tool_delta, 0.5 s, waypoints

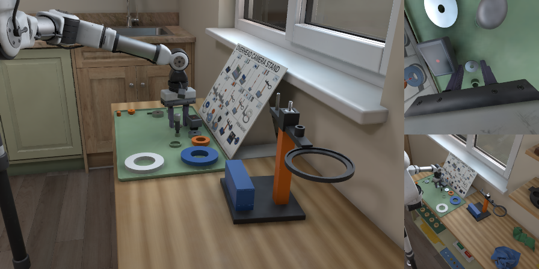R -78 475 1226, -1 100 0, -91 -1 -41, 39. Base. Camera 492, 0 39 92, 100 -1 0

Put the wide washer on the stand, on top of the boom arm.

R500500490500500500461 B500500500
